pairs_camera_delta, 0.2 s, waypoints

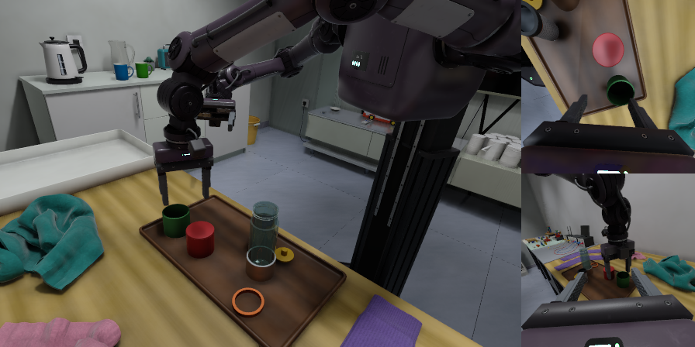R -125 -122 728, 2 58 -81, -100 -4 -6, 85. L -161 47 627, -7 89 46, -90 14 -40, 75. Base. Camera 427, 7 -89 -46

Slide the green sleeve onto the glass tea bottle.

R: position x=+2 y=-1 z=+0 rotation rx=+0.0 ry=+0.5 rz=+0.2 | L: position x=+2 y=-2 z=+0 rotation rx=+0.0 ry=-0.1 rz=+0.1 | base forward=+0 left=+0 turn_left=+0.0
